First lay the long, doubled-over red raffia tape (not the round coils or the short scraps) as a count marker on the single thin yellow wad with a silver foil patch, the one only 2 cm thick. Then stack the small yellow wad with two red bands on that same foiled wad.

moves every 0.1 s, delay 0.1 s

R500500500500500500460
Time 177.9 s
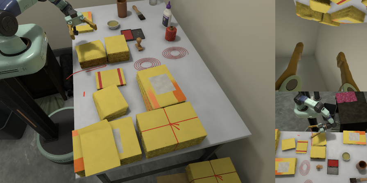C553 R441625429556507418583493556100e397585443

R500501500503500502460
R500502499507501504460
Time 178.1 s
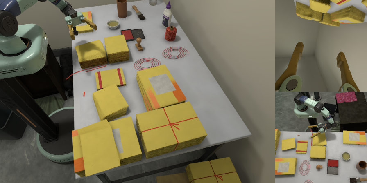C553 R441626429556507418583493556100e397585443

R500503498512502507500
R500504498515502509460
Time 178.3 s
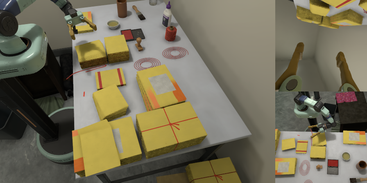C553 R441626429555515418583493555088e397583443

R499504498516502510460
R499504498517502511467
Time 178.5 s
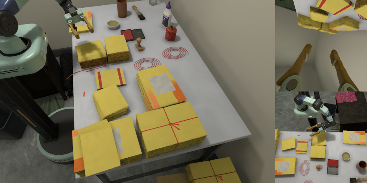C553 R441627429553528420585493553049e398577442

R499505498517502511500
R499505497517502511500
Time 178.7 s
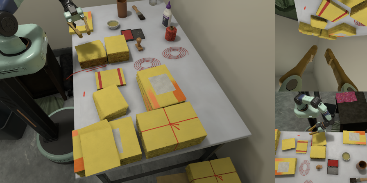C553 R440628428549542423586493551025e399570439

R499505497517502511500
R499505497517502511500
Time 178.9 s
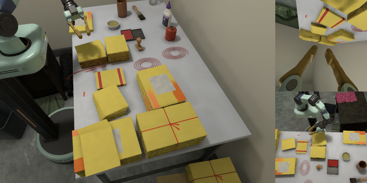C553 R440629428544555429587494549025e400564436

R499506496517501511500
R499506496517501511500
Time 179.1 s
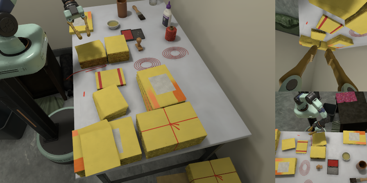C553 R440630427538567436588495547025e401558432

R499506495517501511500
R498506495517501511500
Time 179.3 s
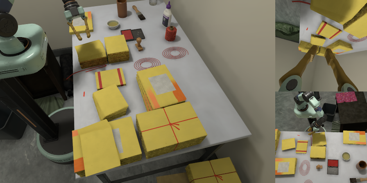C553 R440632426532577445589496546025e402553427

R498506494517501511500
R498507493517501510500
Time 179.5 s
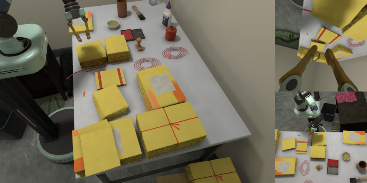C553 R439633425525586455589498545025e403549422

R497507493517502510500
R496508493517502510500
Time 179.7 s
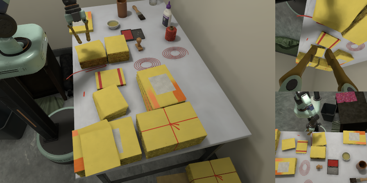C553 R439635423518592466590498544025e404545417

R496508493517502510500
R496509493517502509500
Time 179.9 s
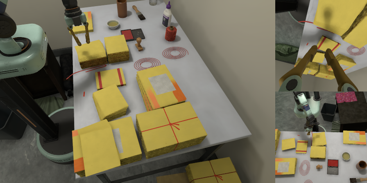C553 R438636422511597478591500542025e405543412

R496509495515503507500
R497509496513503505500
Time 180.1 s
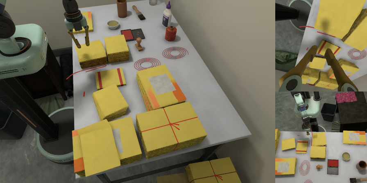C553 R437638421504599490591500541025e406542408

R498506498508502503500
hold
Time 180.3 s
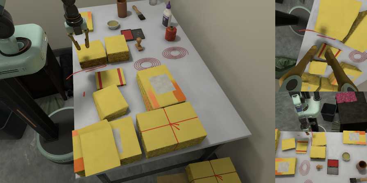C553 R437640420501600499592500539025e408542405

R499500500501500501500
hold
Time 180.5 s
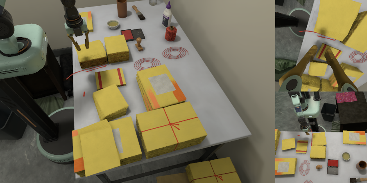C553 R437640420500600500592500538025e408542405

R500500500500500500500
hold
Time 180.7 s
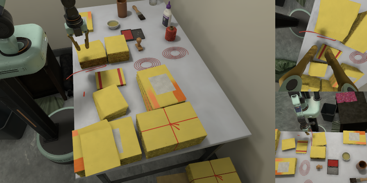C553 R436640420500600501592500538025e408542404

hold
R500501500
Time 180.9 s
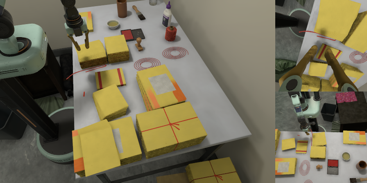C553 R436640420500600500592500538025e408542404

R500505500e500505500
R500513500e500513500
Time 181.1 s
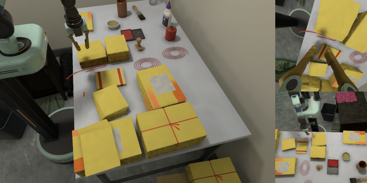C553 R436641420500600500592500538025e408542404

R500520500e501520500
R500526500e503523501
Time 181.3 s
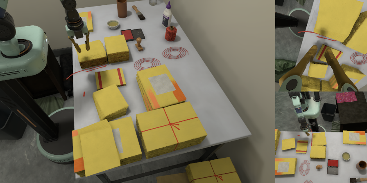C553 R436644420500600500592500538025e408545405

R500525499e502523501
R500522499e500522500
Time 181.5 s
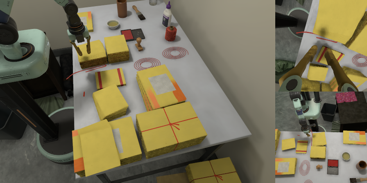C553 R436650420500600500592500538025e409549405

R500521500e499521500
R500521500e500521500
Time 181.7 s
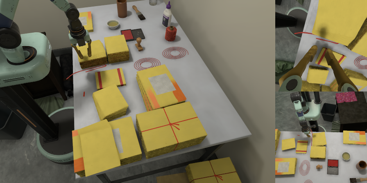C553 R436655420500600500592500538025e409554405

R500519500e499520500
R500513500e496517498
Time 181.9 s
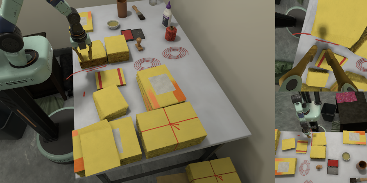C553 R436659420500600500592500538025e409559405

hold
hold
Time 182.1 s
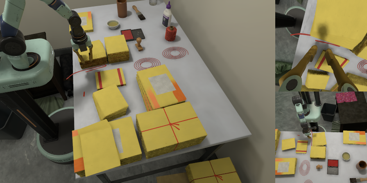C553 R436662420500600500592500538025e408562405

hold
hold
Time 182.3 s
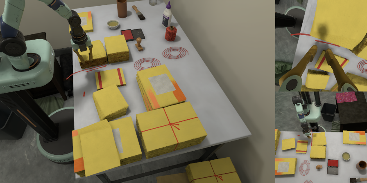C553 R436661420500600500592500538025e408563404

hold
R500516500
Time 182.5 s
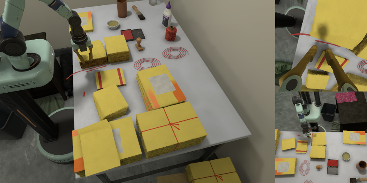C553 R436661420500600500592500538025e408563404

R501531501
R500536503
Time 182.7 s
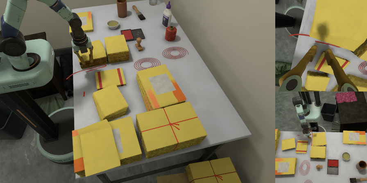C553 R436666420500600500592500538025e410564405

R499533505
R498527504
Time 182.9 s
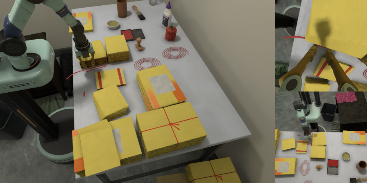C553 R436674421499600500592501538025e415569408

R499519502
R499510501
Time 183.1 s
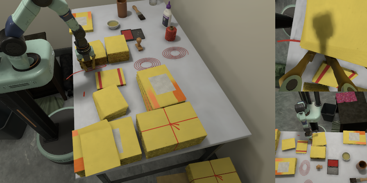C553 R436679422500600500592500538025e418573411

hold
hold
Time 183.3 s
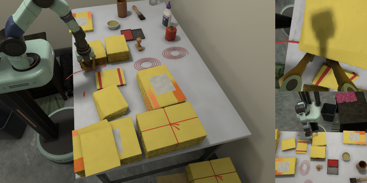C553 R436680422500600500592500538024e419574412

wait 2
R501503500500500500490
R501503500500500500490
R501503500500500500490
hold
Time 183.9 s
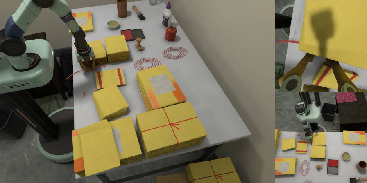C553 R436680422500600500592500538024e419574411

hold
R500502500500500500493
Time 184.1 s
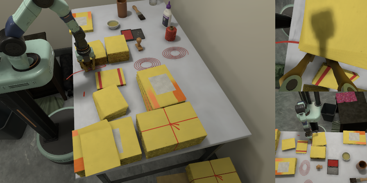C553 R436680422500600500592500538014e419574412

R500502500500500500493
R500501500500500500495
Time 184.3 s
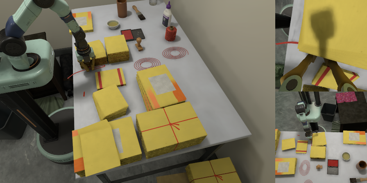C553 R436680422500600500592500538005e419574412

hold
R500500500
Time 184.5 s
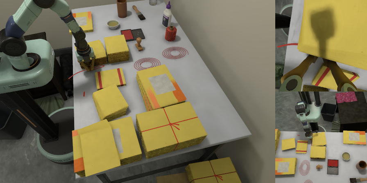C553 R436680422500600500592500538001e419574412

hold
hold
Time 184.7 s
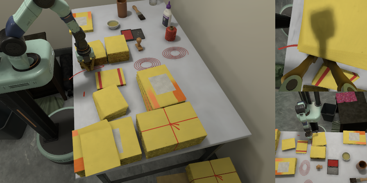C553 R436680422500600500592500538001e419574412

R501486496500502501500
R502471491501504503500
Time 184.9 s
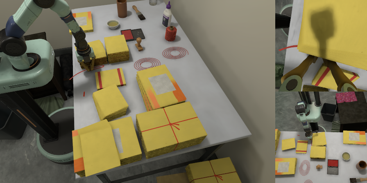C553 R436680422500600500592500538001e419574412

R502457489502504503500
R501449490503504504500
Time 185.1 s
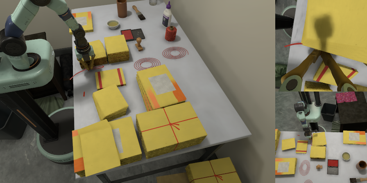C553 R436674420499600501593501536001e416570408

R499445495505503504500
R496444502506502505500
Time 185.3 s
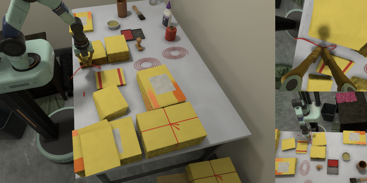C553 R437664418497600503594502533001e411564403

R493446512507501505500
R490449521509500505500
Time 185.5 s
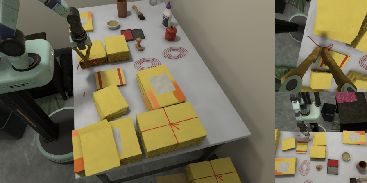C553 R436652418494599508595503532001e404559399

R487454531511499505500
R484460539512499505500
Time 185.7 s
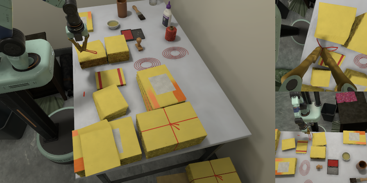C553 R434641422491599514595504531001e399557397

R481469545512498505500
R479476550512498505500
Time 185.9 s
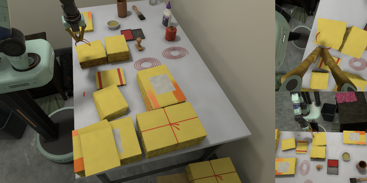C553 R431632430489597522595504532001e395556397

R477482553512498505500
R477488554512498504500
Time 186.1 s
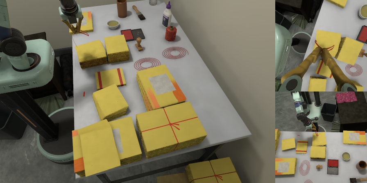C553 R427627440485595529594504534001e394556398

R476494554512498503500
R475498554512498503500
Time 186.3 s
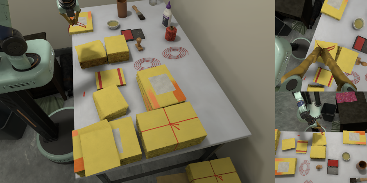C553 R422624451483592536593504536001e394556400

R475501553511499503500
R475505553511499503500
